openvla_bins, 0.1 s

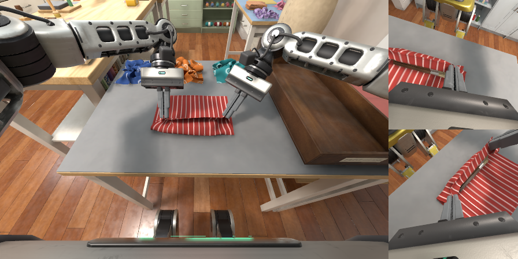R 100 -48 414, -49 80 34, -76 -58 29, 2. L -86 -45 399, -1 99 12, -100 0 -5, 2. Base. Head 0 53. Camera 346, 0 -61 -80

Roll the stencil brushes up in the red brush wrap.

128 128 128 122 122 127 1 128 128 128 118 128 128 0 128 128 128 128 128
